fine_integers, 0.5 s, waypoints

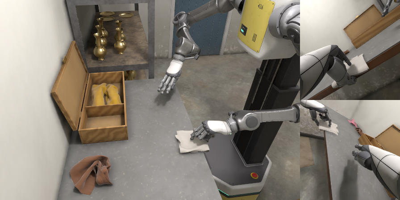R 461 -35 68, 3 3 -100, 64 77 4, 39, tips 30 105 101, 29 155 105, 5 166 110, -19 156 105. L 420 299 7, 57 0 -82, -82 -1 -57, 26, tips 13 -19 134, 16 -76 135, 7 -47 81, -11 -43 71. Base. Camera 710 924 742, -9 -78 -61, -99 12 0
46085,-3504,6772,10652,29411,638,3940,3047,10466,10082,2922,15499,10495,471,16553,11045,-1894,15643,10516,42025,29859,676,-18840,18737,-5863,2620,1345,-1908,13355,1613,-7634,13518,691,-4662,8052,-1064,-4347,7141,0,0,0

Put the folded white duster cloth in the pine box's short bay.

46070,-3510,6777,10653,29412,645,3922,3018,10465,10086,2926,15509,10483,498,16564,11033,-1946,15591,10542,41496,29975,1057,-18836,18734,-5866,1634,1489,-2579,13360,1630,-6907,13527,686,-4674,8013,-1062,-4348,7150,-5,-1,-2
